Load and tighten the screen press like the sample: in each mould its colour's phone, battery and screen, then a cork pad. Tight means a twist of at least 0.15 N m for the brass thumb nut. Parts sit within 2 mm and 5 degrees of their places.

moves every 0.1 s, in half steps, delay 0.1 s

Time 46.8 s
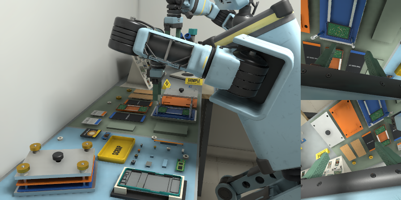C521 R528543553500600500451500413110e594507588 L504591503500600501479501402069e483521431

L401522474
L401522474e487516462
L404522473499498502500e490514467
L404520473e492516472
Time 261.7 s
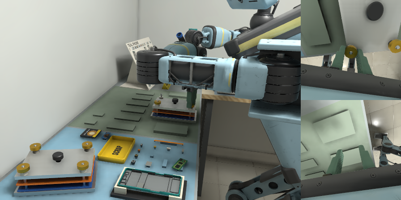C521 R556588567500600500596500472038e630534589 L546597496500600499562500578027e503541432

L501502503503610499500
L501502503503610499500
L501502503501612498500
L501502503501610498500
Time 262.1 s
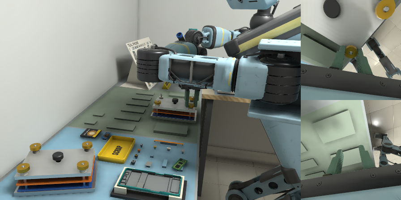C521 R556588567500600500596500472038e630534589 L546597496499600499600501507027e503540433

L501502503501610498500
L501502503501612496500
L501502503501612496500
L501502503501610498500
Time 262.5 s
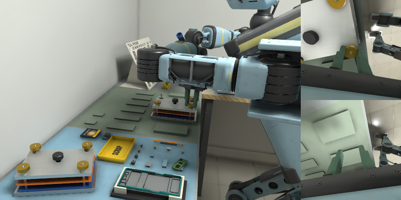C521 R556588567500600500596500472038e630534589 L545597496499600499572500430027e503540433

L501502503501610498500
L501502503501610498500e500494500
L501502503501610498500
L501502503501612498500
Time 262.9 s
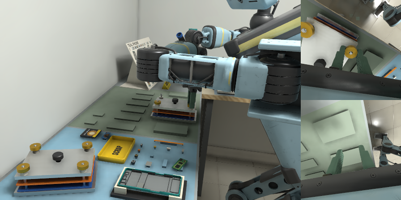C521 R556588567500600500596500472038e630534589 L545597496499600500497500400027e503539433

L501502503501612498500
L501502503501610498500
L501502503501610498500
L501502503501612498500
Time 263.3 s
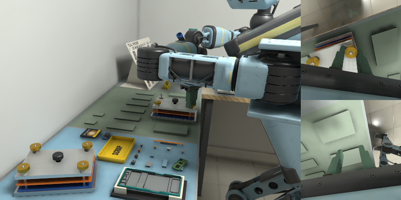C521 R556588567500600500596500472038e630534589 L546597496499600500424499435027e503539433

L501502503501610498500
L501502503501610498500
L501502503501608496500
L499502502501574496500
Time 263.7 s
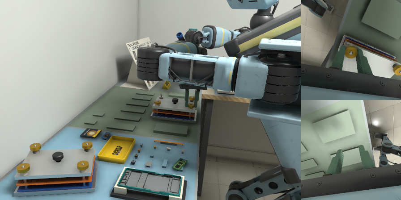C521 R556588567500600500596500472038e630534589 L546597496499600500401499512027e503539433

L499502502501530498500
hold
hold
L500500500500500500500
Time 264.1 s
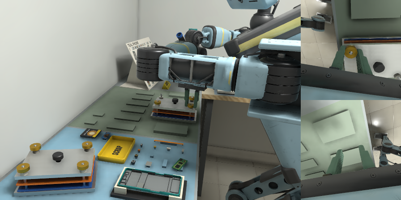C521 R556588567500600500596500472038e630534589 L546597496500600500410500544027e503539433

hold
hold
hold
L500500500500500500511
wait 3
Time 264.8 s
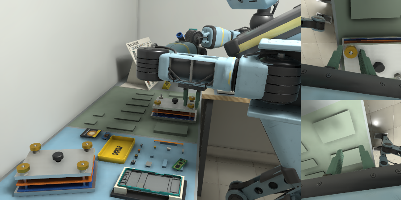C521 R556588567500600500596500472038e630534589 L546597496500600500410500544038e503539433

L500500500500488500500
L499500502500448500500
L499500502500410500500
L500500500500394500500
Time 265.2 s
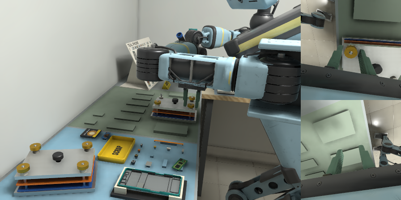C521 R556588567500600500596500472038e630534589 L545597496500600500402500519038e503540433

L501500498500390500500
L500500500500390500500
L500500500498392499500
L500502500498390499500
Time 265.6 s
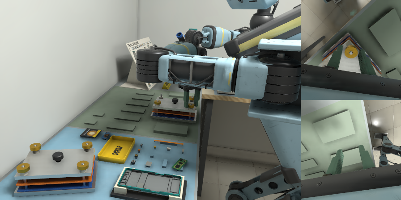C521 R556588567500600500596500472038e630534589 L546597496500600500414500449038e503540432

L500502500499390502500
L500500500499390502500
L502500501500392500500e500498500
L500500500500392500500
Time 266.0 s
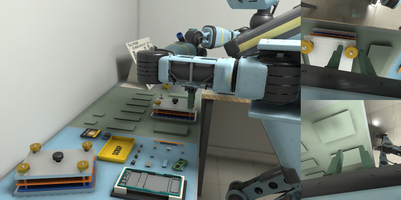C521 R556588567500600500596500472038e630534589 L546597496500600500480500402038e503541432

L500500500500390500500
L500500500500390500500
L500500500500390500500
L500500500498390499500
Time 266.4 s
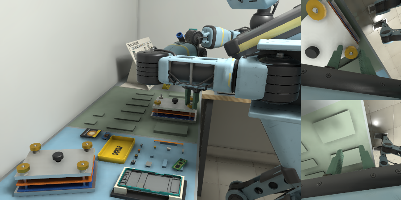C521 R556588567500600500596500472038e630534589 L546597496500600500558500419038e503542432

L500500500498390499500
L500500500499390502500
L500500500499390502500
L500500500500392500500e500498500
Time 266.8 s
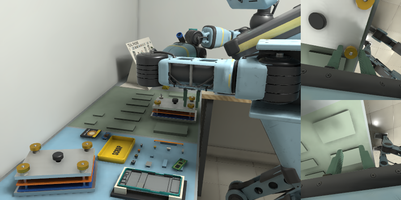C521 R556588567500600500596500472038e630534589 L545597496500600500599500489038e503543432

L500500500500390500500
L500500500498390499500
L500500500498390499500
L500500500500390500500
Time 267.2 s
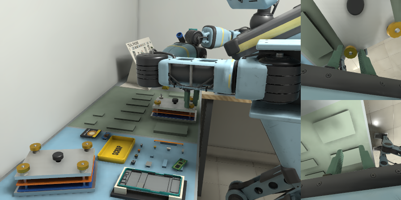C521 R556588567500600500596500472038e630534589 L546597496500600500575500566038e503544432

L500500500499390502500
L500500500497392501500
L500500500498402499500
L500500500500440500500
